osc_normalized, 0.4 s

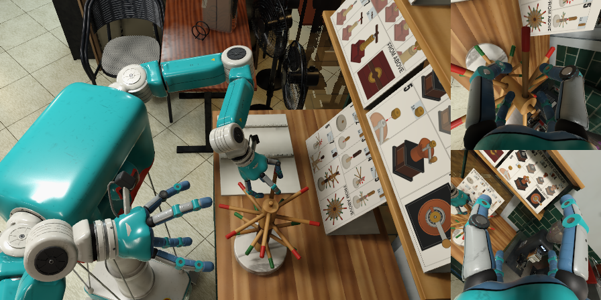R 422 -204 1489, 78 58 -24, 58 -81 -8, 126, tips 0 -73 123, 72 0 123, 0 72 123, -72 0 123. L 508 136 1144, 61 5 -79, 49 77 42, 61, tips 0 37 123, 37 0 123, 0 -37 123, -38 0 123. Base. Camera 543 -461 2054, -17 59 -79, 95 31 2

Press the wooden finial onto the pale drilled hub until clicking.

[0.000, 0.000, 0.000, 0.000, 0.000, 0.000, -1.00, 0.000, 0.000, 0.000, 0.000, 0.000, 0.000, 0.000, 0.000, 0.000, 0.000, 0.000, 0.000, -0.196, 0.398, 0.075, 0.040, 0.155, -0.093, 0.02, 0.000, 0.000, 0.000, 0.000, 0.000, 0.000, 0.000, 0.000, 0.000, 0.000, 0.000, 0.000, 0.000, 0.000, 0.000]
